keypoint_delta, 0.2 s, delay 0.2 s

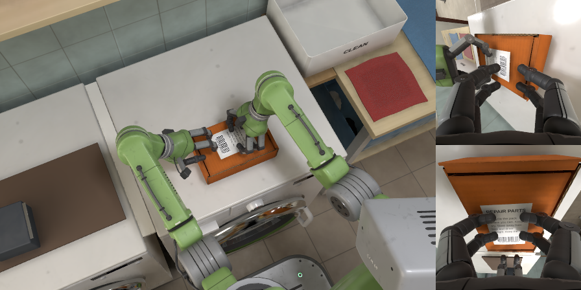R 66 1204 503, -28 96 -8, 40 4 -92, 36, tips 18 -26 131, 18 25 130, -18 26 130, -18 -26 130. L -31 1167 458, 63 73 27, -67 68 -29, 28, tips 18 23 146, 18 -22 146, -18 -22 146, -18 22 146. Base. Camera 1274, 0 93 37, 100 0 0

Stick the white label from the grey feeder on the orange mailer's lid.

R492505495514504520525505495t501499501i500512505m500500500r500500500 L469523488512490504503493501t500498500i500503500m500504500r500497500 B500500500
